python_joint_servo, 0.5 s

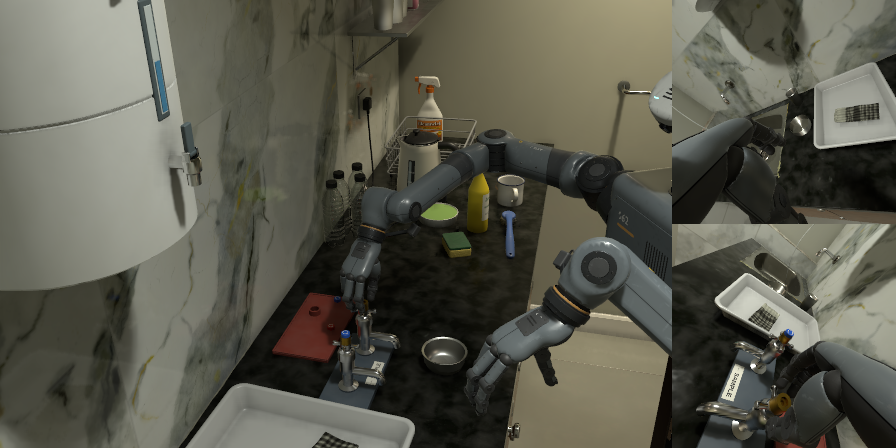R joints 57 78 -59 104 95 -48 -9, 620 -253 1012, 0 0 -100, 72 69 0, 34, tips 16 21 124, 26 72 124, 6 72 125, -13 40 67. L joints 31 75 1 126 71 -96 43, 523 307 1207, 0 0 -100, -100 0 0, 96, tips 17 13 122, 29 -106 123, 6 -107 125, -18 -107 121. Torso joints 689. Base. Camera 890 1052 1895, -14 -88 -46, -98 19 -5
right.servo_j([1.002, 1.370, -1.024, 1.810, 1.652, -0.838, -0.149])
right.gripper.move(0.034)
right.move_thumb(0.016, 0.021, 0.124)
right.move_index(0.026, 0.072, 0.124)
right.move_middle(0.006, 0.072, 0.125)
right.move_ring(-0.013, 0.040, 0.067)
left.servo_j([0.545, 1.302, 0.014, 2.206, 1.242, -1.676, 0.750])
left.gripper.move(0.096)
left.move_thumb(0.017, 0.013, 0.122)
left.move_index(0.029, -0.106, 0.123)
left.move_middle(0.006, -0.107, 0.125)
left.move_ring(-0.018, -0.107, 0.121)
torso.move(0.689)
base.move(0.000, 0.000, 0.000)

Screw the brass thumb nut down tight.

right.servo_j([0.999, 1.371, -1.028, 1.813, 1.634, -0.830, -0.122])
right.gripper.move(0.017)
right.move_thumb(0.017, 0.033, 0.123)
right.move_index(0.025, 0.063, 0.125)
right.move_middle(0.006, 0.062, 0.124)
right.move_ring(-0.013, 0.040, 0.066)
left.servo_j([0.544, 1.302, 0.015, 2.207, 1.243, -1.677, 0.751])
base.move(0.000, 0.000, -0.001)
